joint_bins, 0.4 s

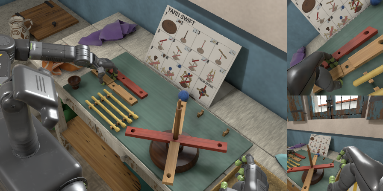R joints 65 108 -49 106 154 -51 -14, 383 -387 325, 13 69 -71, 94 14 31, 33, tips 15 13 110, 15 80 110, 7 43 74, -10 40 66, -21 39 60. L joints 99 65 -111 95 63 -42 44, 557 364 31, 1 0 -100, -100 2 -1, 44, tips 15 -17 125, 24 -76 126, 6 -75 125, -10 -41 66, -21 -39 59. Torso joints 238. Base. Camera -108 -576 1119, 48 50 -72, 73 -69 0

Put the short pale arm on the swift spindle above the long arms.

128 128 128 128 128 128 128 89 128 128 128 128 128 128 128 128 128 128 128 128 128 128 128 128 128 128 128 128 128 128 85 128 123 127 128 135 127 128 134 128 128 128 128 128 128 128 128 128 128 128
